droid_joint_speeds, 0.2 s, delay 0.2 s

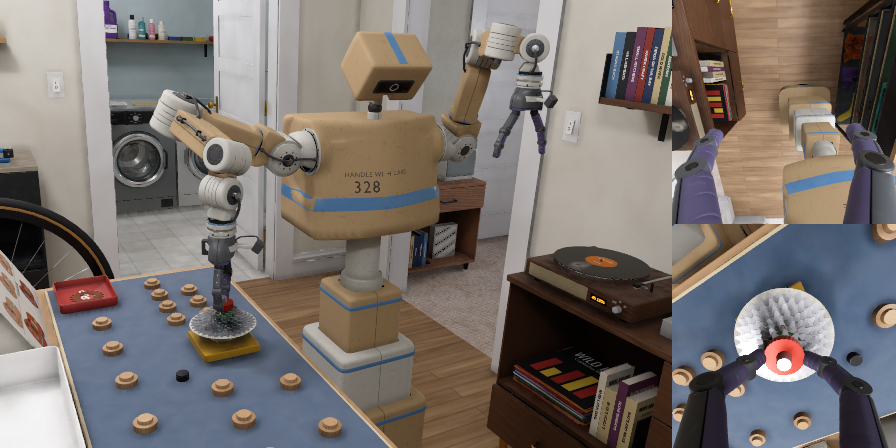R joints -7 113 -2 114 -70 17 150, 267 -522 976, 0 0 -100, 85 -53 0, 34, tips 0 -26 146, 0 25 147. L joints 162 -3 -146 73 -81 82 -138, 361 193 1274, 0 0 -100, 0 -100 0, 126, tips 0 75 146, 0 -74 147. Torso joints 516. Base. Camera 1430 -945 1540, -82 49 -30, 50 87 5

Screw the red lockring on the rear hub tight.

[0.00, 0.00, 0.00, -0.01, 0.00, 0.00, 0.00, 0.65, 0.000, -0.024, 0.000, 0.000, 0.026, 0.001, 0.00, -0.01, 0.00, 0.00, 0.00, 0.00, 0.00, 0.00, 0.000, 0.000, 0.000, 0.000, 0.000, 0.000, 0.000, 0.000, 0.000, 0.00]
